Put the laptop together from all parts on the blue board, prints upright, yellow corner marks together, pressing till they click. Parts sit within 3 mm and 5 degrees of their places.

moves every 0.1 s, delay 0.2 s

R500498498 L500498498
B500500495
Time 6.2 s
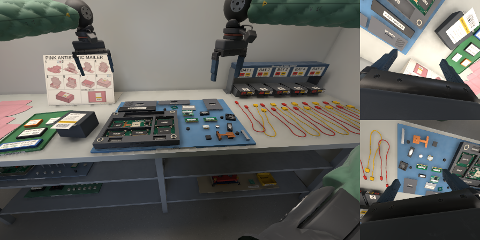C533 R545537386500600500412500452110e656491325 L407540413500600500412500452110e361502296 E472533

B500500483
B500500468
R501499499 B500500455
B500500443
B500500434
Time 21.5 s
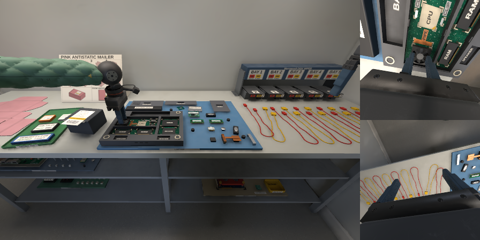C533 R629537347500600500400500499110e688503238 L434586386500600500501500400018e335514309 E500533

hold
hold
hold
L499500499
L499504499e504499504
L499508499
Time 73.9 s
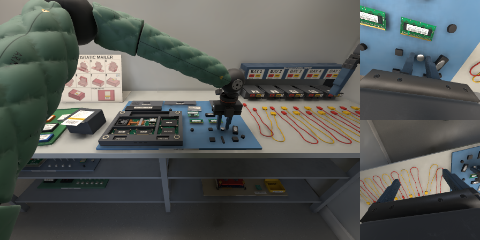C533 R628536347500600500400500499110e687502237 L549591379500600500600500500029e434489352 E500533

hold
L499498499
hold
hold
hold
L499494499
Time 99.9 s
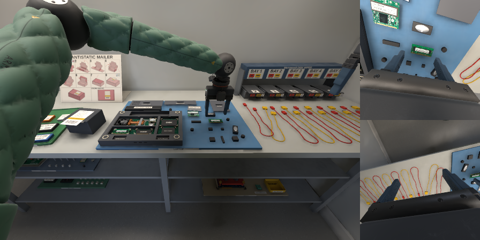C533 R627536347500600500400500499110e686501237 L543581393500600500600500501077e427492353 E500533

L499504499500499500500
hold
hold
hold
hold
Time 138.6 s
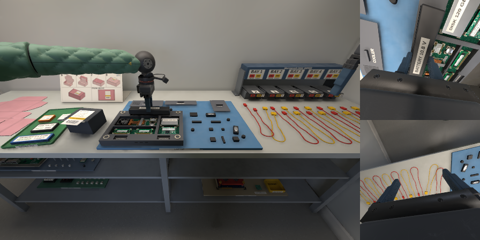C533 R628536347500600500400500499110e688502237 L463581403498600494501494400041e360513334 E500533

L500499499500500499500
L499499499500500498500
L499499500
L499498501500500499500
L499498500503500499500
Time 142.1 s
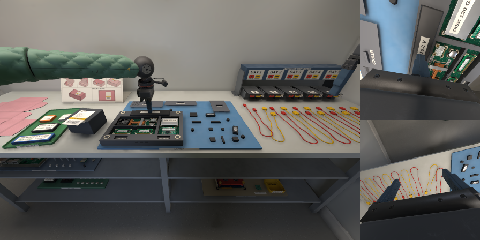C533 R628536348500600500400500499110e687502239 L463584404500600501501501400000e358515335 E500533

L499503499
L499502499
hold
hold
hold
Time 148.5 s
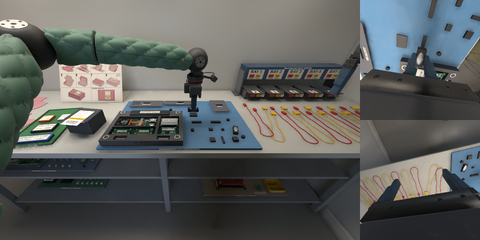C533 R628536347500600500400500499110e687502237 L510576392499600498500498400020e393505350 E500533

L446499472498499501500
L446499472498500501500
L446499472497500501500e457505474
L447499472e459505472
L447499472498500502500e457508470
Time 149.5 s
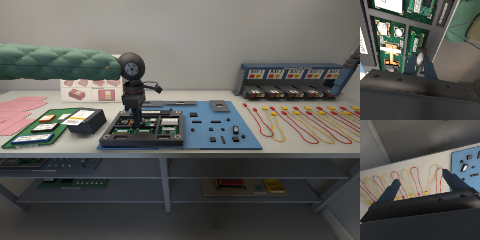C533 R628536347500600500400500499110e688503238 L456577364496600492501492400020e346510320 E500533

L476508487499500501500
L489508495
L497508498
L500505499
L499502499
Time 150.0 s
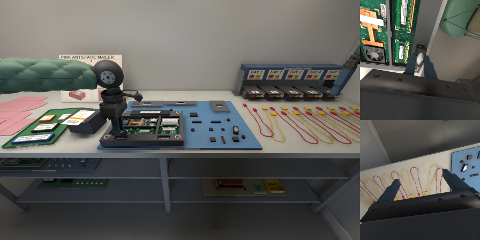C533 R629536348500600500400500499110e688503238 L442581357495599490501490400020e332516306 E500533

L499500499
hold
hold
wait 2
L498501499
L498504500
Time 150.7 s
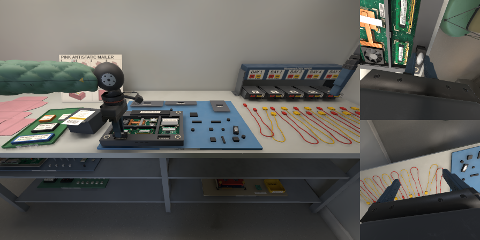C533 R629536347500600500400500499110e688503238 L442582357495599490501490400020e332517306 E500533

L499504500
L499502499
L500500500
L501499501501500499500
L500500500506500497500
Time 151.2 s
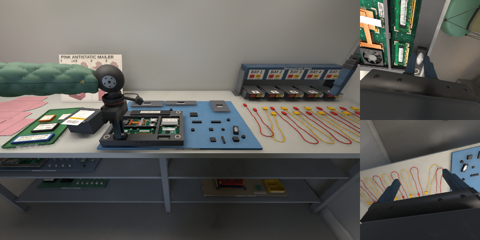C533 R629536347500600500400500499110e688502238 L442584357495599490501490400020e332518306 E500533

L500502499510500495500
L499503498507500496500
L499503498502500498510
L499502499500500499504
hold
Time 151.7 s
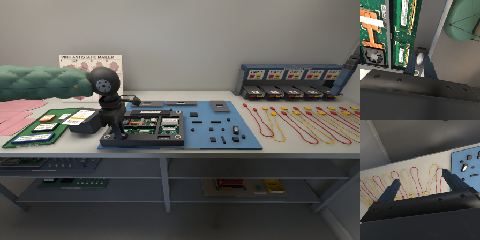C533 R629536348500600500400500499110e688503238 L442585357500600500500500400020e329520303 E500533

hold
L499497499
L499493499
L499490499
L498492499
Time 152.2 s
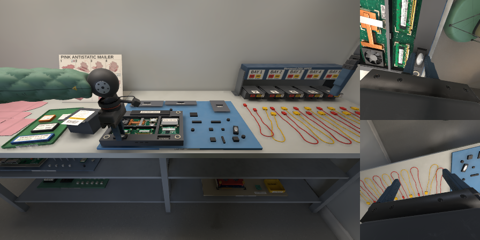C533 R629536347500600500400500499110e688503238 L442585357500600500500500400024e329521302 E500533

Le502496501
hold
hold
hold
L499499499500500500476
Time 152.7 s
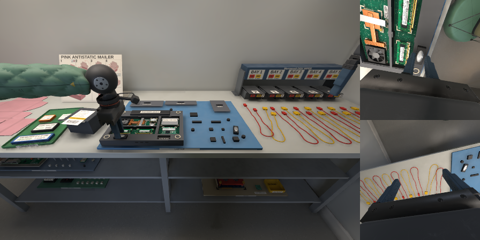C533 R629536347500600500400500499110e688502238 L442583357500600500500500400024e329519301 E500533

hold
hold
hold
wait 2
L499501499
L499506499
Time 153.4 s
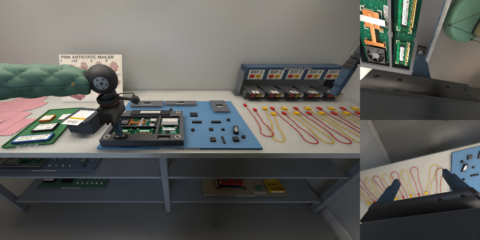C533 R629536347500600500400500499110e688502238 L442583357500600500500500400000e329519301 E500533

L499510499
L499512499
L499515500
L499517500
hold
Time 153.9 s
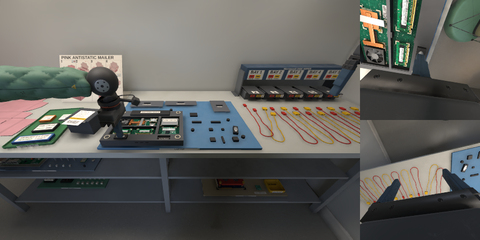C533 R628536348500600500400500499110e688503239 L442585358500600500500500400000e328520303 E500533

L499518500
L499514499
L499506499
L499502499
hold
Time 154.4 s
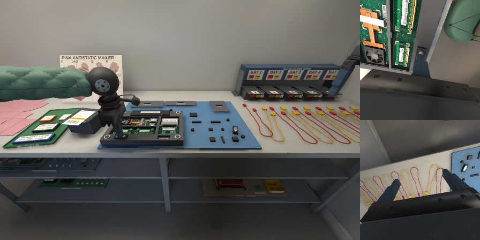C533 R628537348500600500400500499110e687502239 L442584358500600500500499400000e329520303 E500533

hold
hold
hold
L499497500
L500491500500500500531
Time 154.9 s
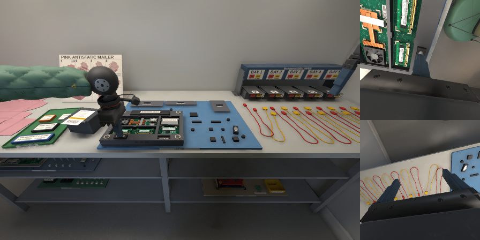C533 R629536348500600500400500499110e688502238 L442584357500600500500500400000e329520302 E500533

L508487500501497500500e508490508
L520487501501494500500e517484518
L539490505500488500500e530480534
L556492508500483500500e545477548
L564495509500481500500e553476551
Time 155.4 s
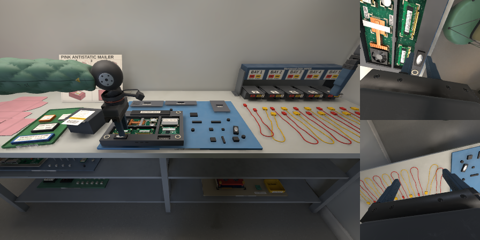C533 R629536347500600500400500499110e688502238 L448580358500600500507500400031e332516305 E500533

L564497509500480499500e556478547
L564498508500480499500e559482545
L562498508501481499500e559484540
L563498508501481499500e563485537
L564498509500480500500e564486534
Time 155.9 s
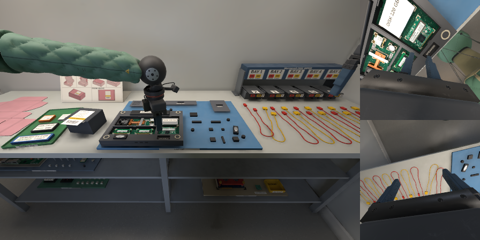C533 R628536347500600500400500499110e688502238 L482578363500600499542500409031e359503329 E500533

L563499509500480500500e565490531
L563499509501481499500e565491526
L563499509501481499500
L561499509500481499500
L563500509500480499500
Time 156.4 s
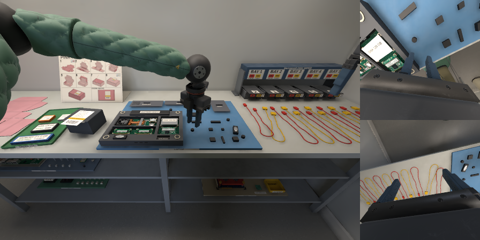C533 R628536347500600500400500499110e687502237 L518578369500600500572500431031e393495346 E500533

L562501509501481500500e568497512
L563502509501481500500e571499509
L561502508501481499500e567504507
L544505506501486499500e550508506
L526508504501491499500e534509505
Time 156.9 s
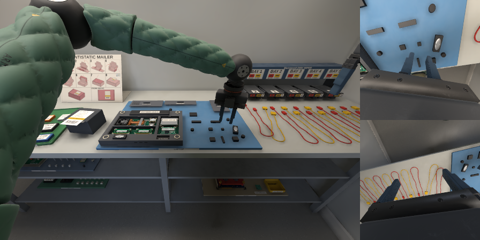C533 R628536347500600500400500499110e687502237 L552579374499600500592501462031e429491353 E500533

L509509502
L501509500
L499507499500500500500
L499504499
hold
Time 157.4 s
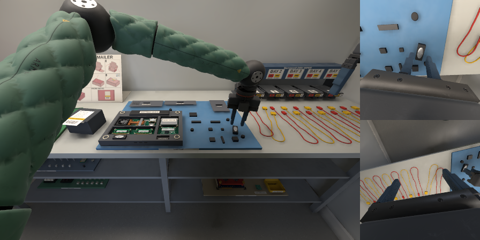C533 R627536347500600500400500499110e686501238 L563584376500600500596500473031e442494355 E500533

L499499499
hold
hold
hold
L499504499
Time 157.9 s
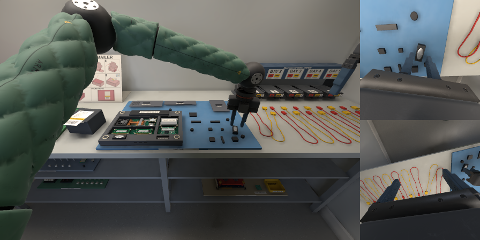C533 R627536347500600500400500499110e686501237 L563585376500600500596500473031e443494355 E500533

L499509499500499500500
L499512499
L499512499
L499508499
L499503499
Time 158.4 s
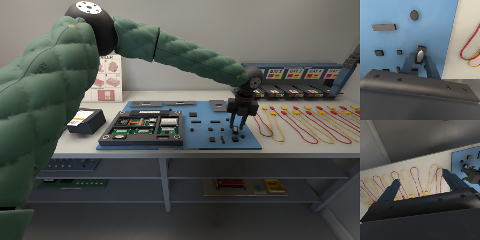C533 R627536347500600500400500499110e686501238 L563590376500600500597500474031e443496356 E500533

L499500499
hold
L499499499500500499469
hold
hold
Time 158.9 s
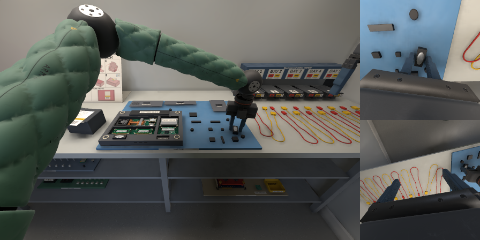C533 R627536347500600500400500499110e686501237 L563592376500600500597500474031e444497357 E500533

L499498499
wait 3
L499493499
L499486499
L499475499
L498467498
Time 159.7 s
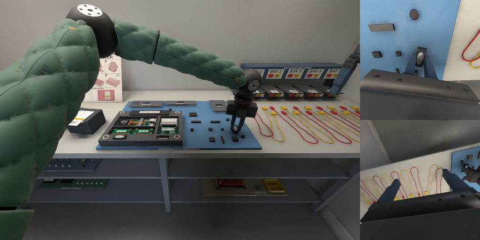C533 R627536347500600500400500499110e686501237 L563590376500600500597500474020e443497356 E500533

L490471497500504500500
L478482494499510500500
L459489491499518499500e462504501
L443493487498526499500e446508500
L436495484497529499500e439513498
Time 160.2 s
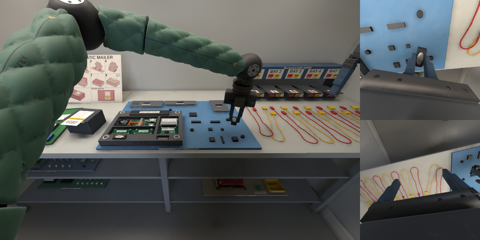C533 R627536347500600500400500499110e686501238 L556578374501600499593499463020e436492354 E500533

L435497483497530499500e438517496
L435498483497531499500e439519493
L435498484497531500500e441519490
L435499484497531501500e441519487
L435501484497530501500e444521485
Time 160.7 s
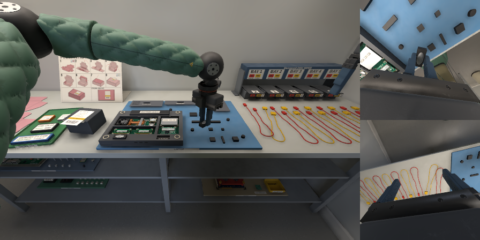C533 R628536347500600500400500499110e687502237 L523576366502600495560495420020e402497351 E500533

L435503484497530501500e446522482
L437503485497529501500e450520479
L452505488498522501500
L471508492499514501500
L488508496
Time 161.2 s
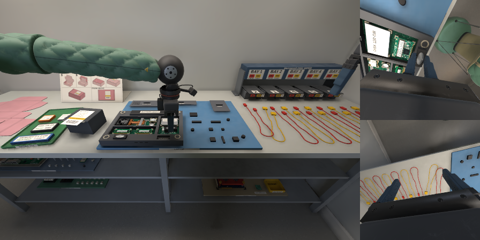C533 R628536347500600500400500499110e688502238 L489578358497600491509491401020e370507339 E500533

L496507499500502501500
L499505499
L499503499500500500500
hold
hold
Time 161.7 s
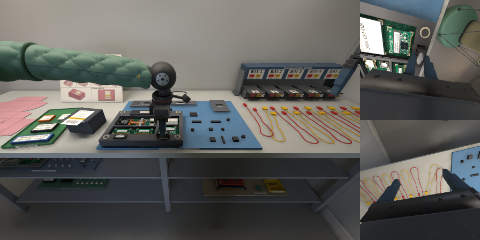C533 R628536347500600500400500499110e687502238 L484582357495599490501490400020e364511337 E500533

hold
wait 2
L499501499
L500503499
L500503499
L500502499
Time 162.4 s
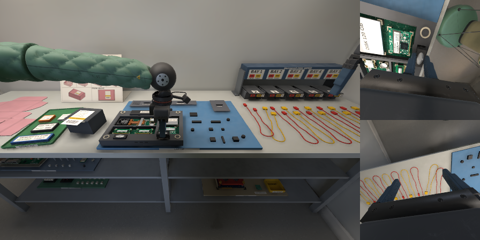C533 R628536347500600500400500499110e687502238 L484583357495599490501490400020e364511337 E500533

L500501500
L500500500501500499500
L500500500505500496500
L500501499509500494500
L499502499507500496500
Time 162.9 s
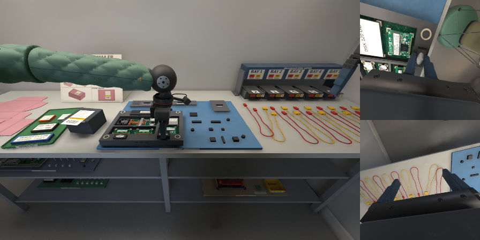C533 R628536347500600500400500499110e688502238 L485584357495599491501491400020e365512338 E500533

L499503499503500499510e500500500
L499502499501500500504
L500500499500500500500
hold
L498498499
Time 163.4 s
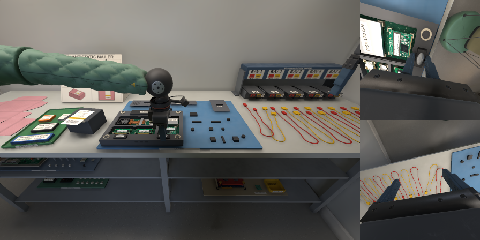C533 R628536347500600500400500499110e688502238 L485586357500600500500500400030e362512336 E500533

hold
L499498499
L500493499
L499489499
L499491499
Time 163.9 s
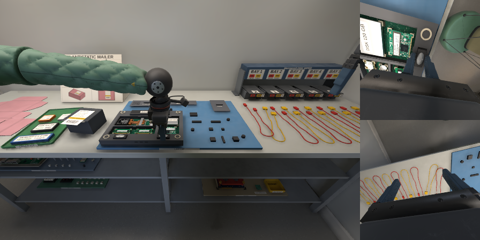C533 R628536347500600500400500499110e688502238 L485585357500600500500500400024e362512335 E500533

L499496499
hold
L499499499500500500476
hold
hold
hold
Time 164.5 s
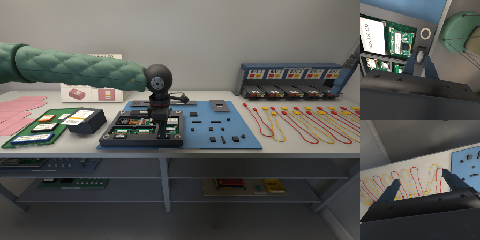C533 R628536347500600500400500499110e688502238 L484583357500600500500500400024e361511335 E500533

hold
hold
L499500499
L499504499
L499508499
L499510499
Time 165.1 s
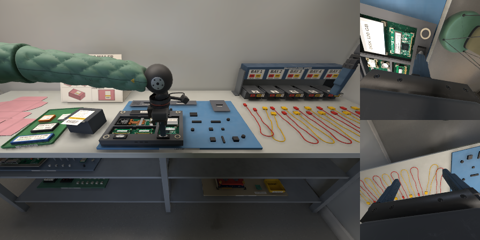C533 R628536347500600500400500499110e688502238 L484583357500600500500500400000e361511335 E500533

L499514499
L499517499
L498517499
L498518499
L498516499
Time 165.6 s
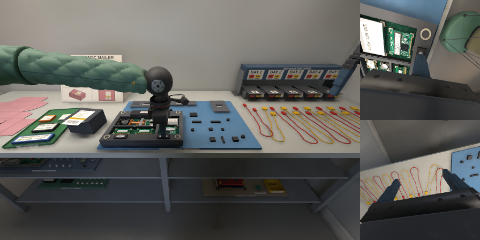C533 R628536348500600500400500499110e687502239 L485584358500600501500501400000e361512336 E500533

L498510499
L498503499e502500502
L498502499
hold
hold
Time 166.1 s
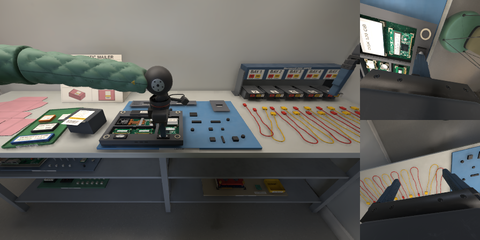C533 R628537348500600499400500499110e687502239 L484584357500600499500499400000e361512336 E500533

hold
L499496499
L498491500500500500517
L495487507
L492486517
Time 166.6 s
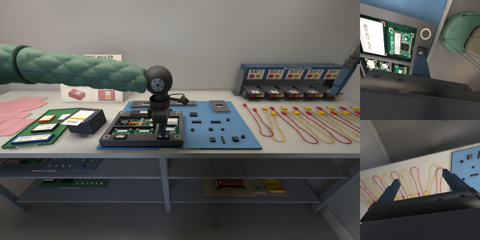C533 R628536347500600500400500499110e687502238 L484583357500600500500500400000e361512335 E500533

L486489534e497503499
L479493550e496506499
L476496556e497509501
L475497556e500510504
L475498558e503509506
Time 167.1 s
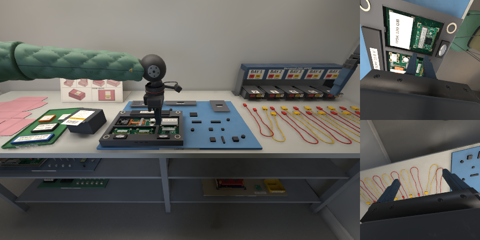C533 R628536347500600500400500499110e688502238 L477578375500600499500499400017e359512333 E500533

L476499556e506509508
L476500558e509509510
L475499558e512508512
L475500558e513509513
L476501557e516510515
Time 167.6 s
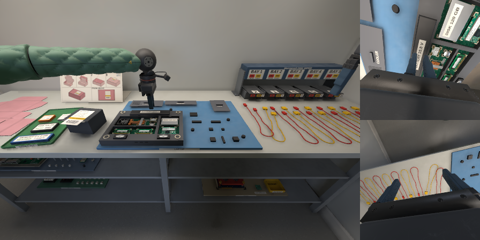C533 R628536347500600500400500499110e688502237 L464578407500600499500499400017e359516335 E500533

L476502557e520509517
L477502554
L483504541
L489507524
L495507511
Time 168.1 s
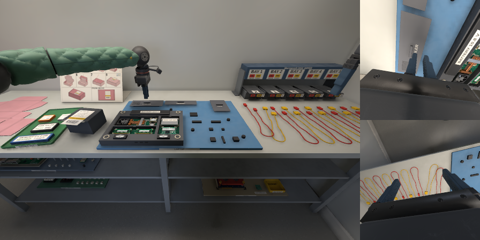C533 R628536347500600500400500499110e688502237 L452579437501600499501499400017e366520341 E500533

L498506502
L499503499
L499502499
hold
hold
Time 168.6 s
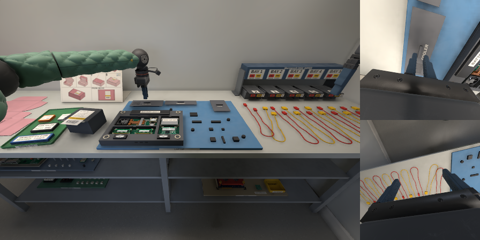C533 R628536347500600500400500499110e688503237 L450583441500600500500500400017e369522343 E500533

hold
L500505499
L500512499
L500515500
L500512500
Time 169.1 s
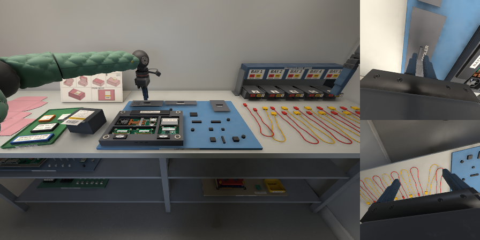C533 R628536347500600500400500499110e688503237 L450585441500600500500500400017e369523344 E500533

L499509499
L499506498
hold
L499500499
L499499499501500500483
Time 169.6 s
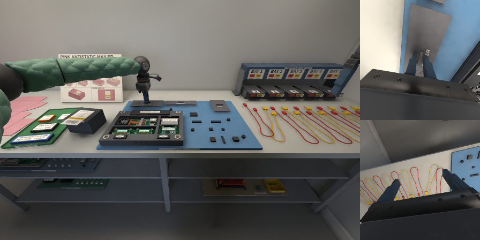C533 R628536347500600500400500499110e688503237 L450591441500600500500500400017e368526344 E500533

hold
L499499499500500500500
hold
hold
hold
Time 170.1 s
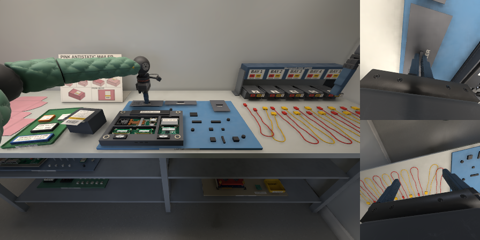C533 R628536347500600500400500499110e688502237 L450591441500600500500500400007e368526344 E500533

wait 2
L499495499
L499488499
L499478499
L500471498e508487502
L500474491e503489499
L499481482e496494496
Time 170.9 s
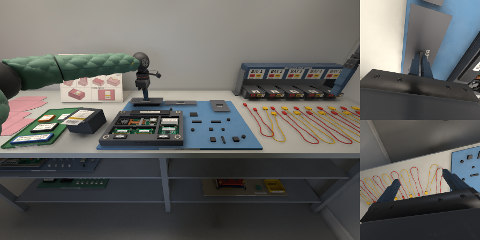C533 R628536347500600500400500499110e688503237 L450585441500600500500500400007e368524344 E500533

L498491466499500500500e486498490
L498492453e480496485
L498494447499500500500e478498483
L499496444498500500500e479499483
L499499444498500501500e480499483
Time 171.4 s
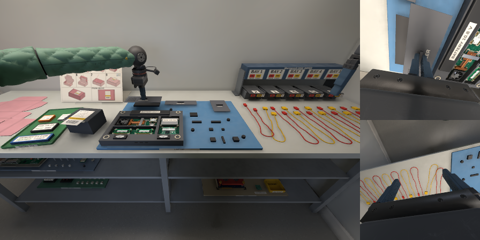C533 R628536347500600500400500499110e688503237 L450578425500600500500500400007e361519337 E500533

L499500445498500501500e482500484
L499502444e481502483
L499503448498500500500e483504485
L499505460e489503490
L499507474
